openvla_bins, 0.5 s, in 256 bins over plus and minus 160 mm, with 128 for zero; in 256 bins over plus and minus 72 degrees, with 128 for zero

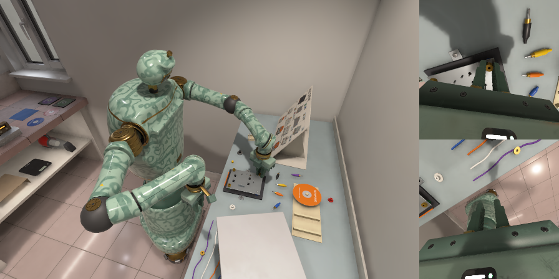R -42 253 840, 5 77 63, -59 54 -61, 21. L 246 167 1073, 5 78 62, 66 44 -61, 14. Base. Camera 857, -5 -77 -63

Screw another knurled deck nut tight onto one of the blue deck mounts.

128 128 128 128 128 128 48 128 128 128 134 210 195 14 128 128 128
